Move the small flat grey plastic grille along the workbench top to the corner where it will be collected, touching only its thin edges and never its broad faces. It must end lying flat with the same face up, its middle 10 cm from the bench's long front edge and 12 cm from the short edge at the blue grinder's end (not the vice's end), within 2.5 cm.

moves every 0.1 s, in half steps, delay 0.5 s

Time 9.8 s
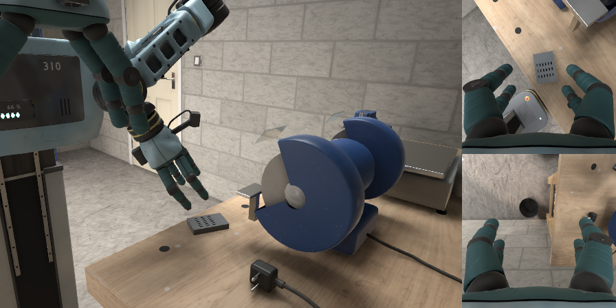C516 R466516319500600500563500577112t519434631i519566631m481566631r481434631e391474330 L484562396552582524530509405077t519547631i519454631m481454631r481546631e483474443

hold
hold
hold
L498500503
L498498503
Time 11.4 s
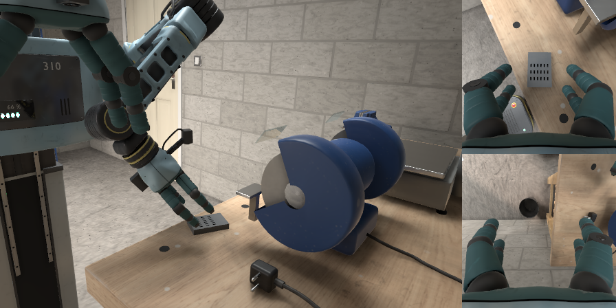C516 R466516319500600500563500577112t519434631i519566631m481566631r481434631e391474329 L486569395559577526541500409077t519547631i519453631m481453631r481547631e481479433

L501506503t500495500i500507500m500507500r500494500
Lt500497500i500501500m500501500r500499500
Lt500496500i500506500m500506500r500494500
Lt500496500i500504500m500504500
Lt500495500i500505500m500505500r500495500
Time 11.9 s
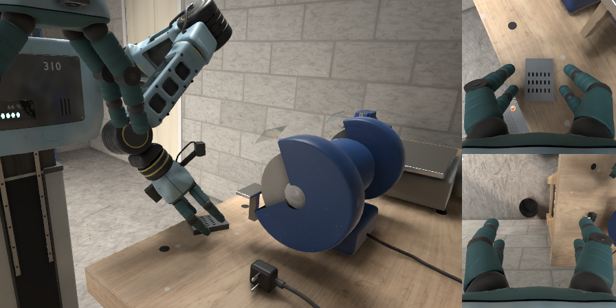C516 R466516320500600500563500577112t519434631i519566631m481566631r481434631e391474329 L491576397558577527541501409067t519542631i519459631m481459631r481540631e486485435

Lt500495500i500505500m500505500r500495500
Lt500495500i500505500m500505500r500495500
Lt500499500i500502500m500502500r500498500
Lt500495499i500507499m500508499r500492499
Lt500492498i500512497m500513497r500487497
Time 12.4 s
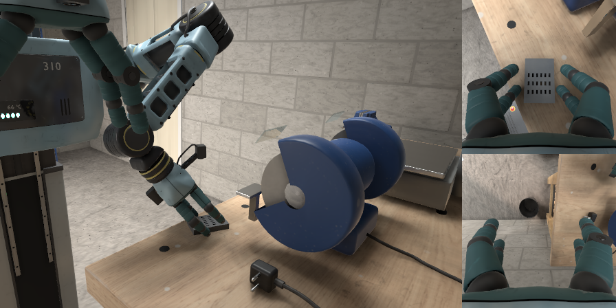C516 R466516319500600500563500577112t519434631i519566631m481566631r481434631e391474329 L491577397559577526541500409057t519538631i519464631m481464631r481536631e486486435

Lt500490498i500515497m500516497r500484497
Lt500501501i500497501m500501500r500498500
hold
hold
L498500496t500502500
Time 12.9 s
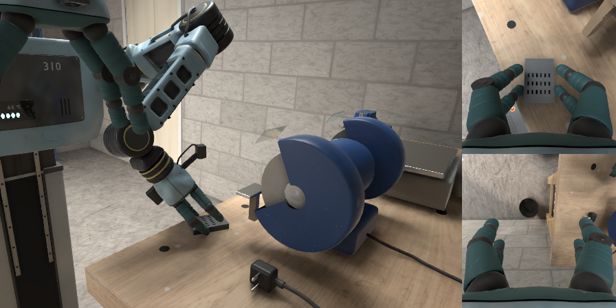C516 R466516320500600500563500577112t519434631i519566631m481566631r481434631e391474330 L491577397559577526541500409044t519531631i519471631m481469631r481532631e486486435

L496500491i500498500r500497500
L492500477m500503500
L488500465r500497500
L484500452m500504500r500497500
L479500440r500497499
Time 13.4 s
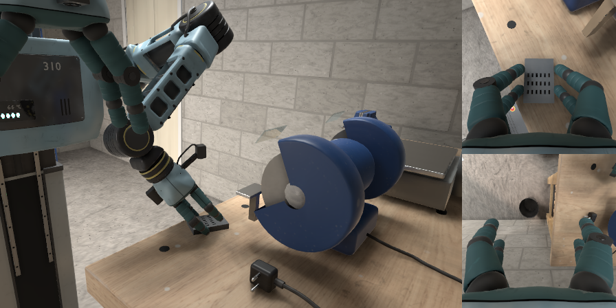C516 R466516320500600500563500577112t519434631i519566631m481566631r481434631e391474330 L491577397559577526541500409042t519530631i519471631m481468631r481532631e486486435

L475500431m500505499r500497499
L473500422
L474500425m500506499r500496500
L476500433
L481500445498502499500m500506499
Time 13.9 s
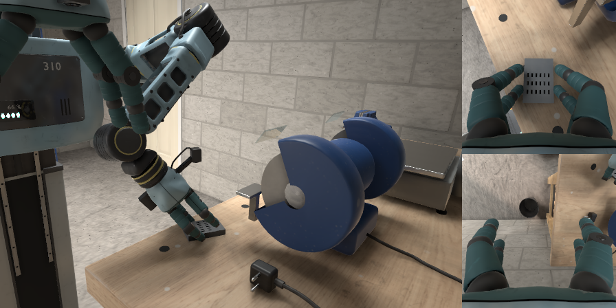C516 R466516320500600500563500577112t519434631i519566631m481566631r481434631e391474330 L489577390558577527541500409043t519530631i519470631m481468632r481531631e484487431

L484500459
L489500471
L494500483m500507499r500495499
L498500492
hold
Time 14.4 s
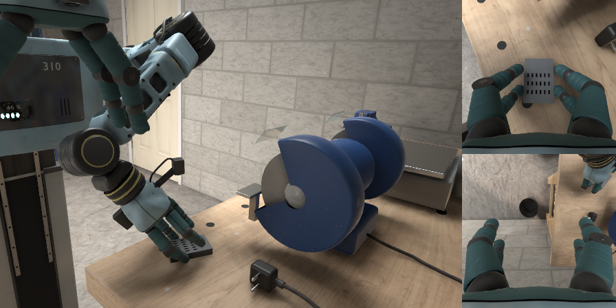C516 R466516319500600500563500577112t519434631i519566631m481566631r481434631e391474330 L484577374558577527541501409043t519530631i519470631m481468631r481531631e477493420

Lr500495499
L499500502m500508499r500494499
hold
Lt500506500i500494500m500502499r500501500
Lt500508500i500492500m500498499r500504500
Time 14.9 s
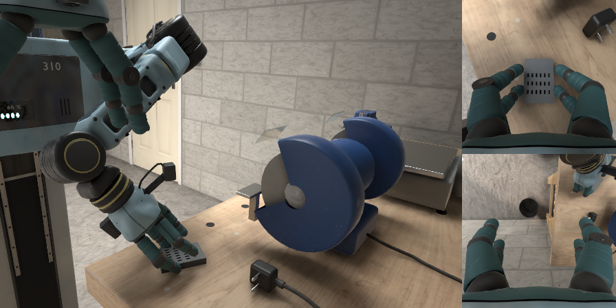C516 R466516319500600500563500577112t519434631i519566631m481566631r481434631e391474330 L482577368559576526541500409043t519530631i519470631m481469631r481531631e474495415

Lm500497499r500505500
Lm500496500r500505500
Lm500496500r500505500
Lm500496501r500505500
L499498502t500505500i500495500m500492501r500509500
L499492502t500513500i500486500m500485500r500519499
L496482502i500487500m500484500
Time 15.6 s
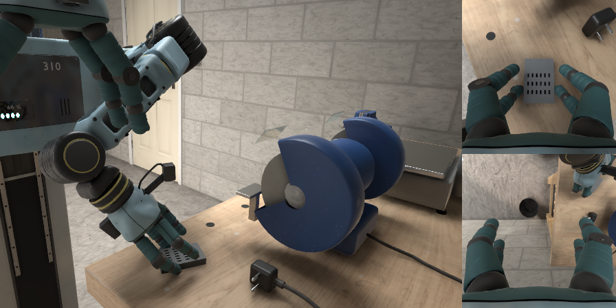C516 R466516319500600500563500577112t519434631i519566631m481566631r481434631e391474330 L482577368559577526540500409058t519537631i519463631m481466630r481534631e474495415

L491466500t500509500m500490500r500509500
L486452497
L474434492r500499501
L466424487
L460428486r500499500
L461438487
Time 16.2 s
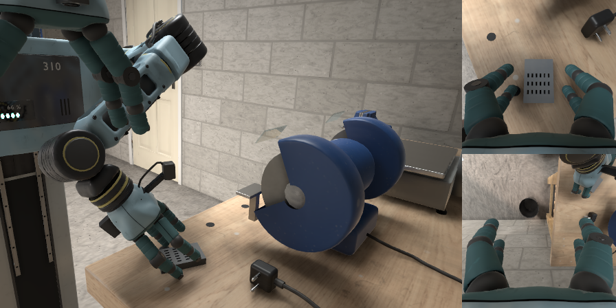C516 R466516319500600500563500577112t519434631i519566631m481566631r481434631e391474330 L482575368559577526541500409078t519548631i519453631m481453631r481550631e474495415

L469456489
L479472493
L488486498
hold
hold
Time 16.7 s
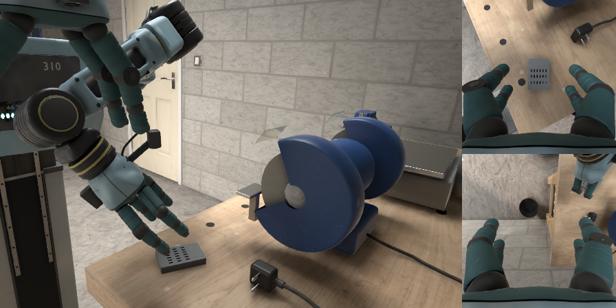C516 R466516319500600500563500577112t519434631i519566631m481566631r481434631e391474329 L476562365559577526540500408085t519551631i519449631m481449631r481552631e471488416

hold
hold
hold
hold
hold
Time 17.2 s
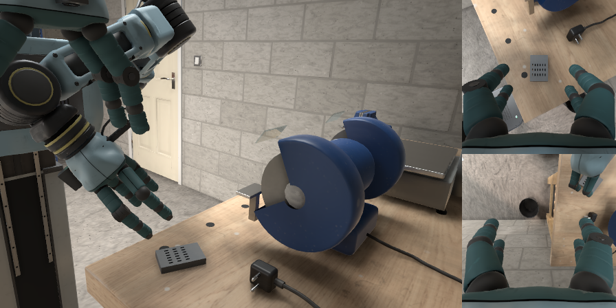C516 R466516319500600500563500577112t519434631i519566631m481566631r481434631e391474330 L472555363559576526540500409085t519551631i519449631m481449631r481551631e468486415

hold
hold
hold
hold
hold
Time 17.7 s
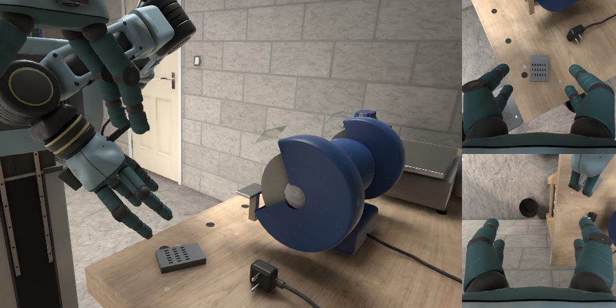C516 R466516319500600500563500577112t519434631i519566631m481566631r481434631e391474330 L472555363559576526541500409085t519551631i519449631m481449631r481551631e468486415

hold
hold
hold
hold
hold
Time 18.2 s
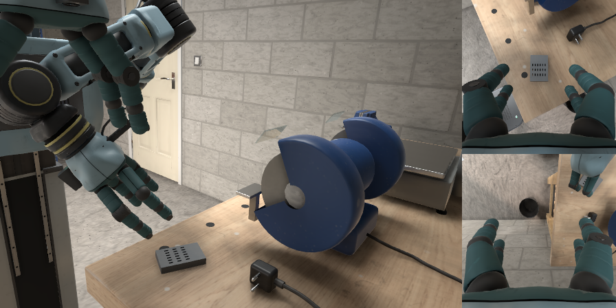C516 R466516319500600500563500577112t519434631i519566631m481566631r481434631e391474329 L472555363559576526541500409085t519551631i519449631m481449631r481551631e468486415

done
